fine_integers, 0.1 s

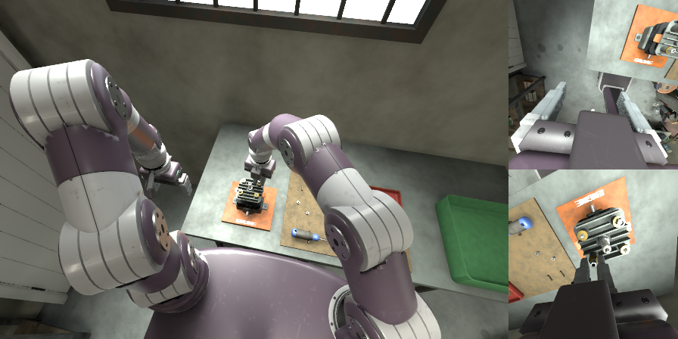R 448 88 978, 0 0 -100, 17 98 0, 17. L 300 333 1084, -1 0 -100, 0 -100 0, 94. Base. Camera 11 17 1722, 54 11 -84, 21 -98 0
44776,8840,97763,2742,31285,2,1705,29996,33328,108378,31380,51,-113,9400,0,0,0

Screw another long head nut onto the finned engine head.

44777,8879,97763,4426,31092,-4,1705,30007,33329,108373,31382,51,-113,9400,8,-5,4
